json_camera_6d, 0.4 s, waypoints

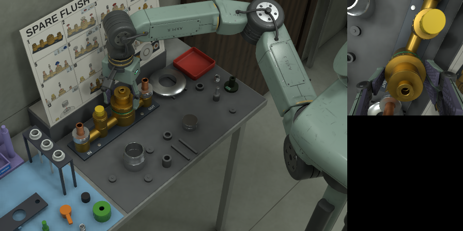R -137 -45 1555, -4 65 76, -92 -32 23, 65. Camera 1246, 4 -65 -76
{"arm": {"position": [-0.137, -0.045, 1.555], "rotation": [-0.392, 0.690, -0.608, -0.919, -0.319, 0.230], "gripper": 0.065}}

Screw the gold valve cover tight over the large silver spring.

{"arm": {"position": [-0.138, -0.046, 1.554], "rotation": [-0.963, 0.181, -0.201, -0.268, -0.738, 0.619], "gripper": 0.075}}
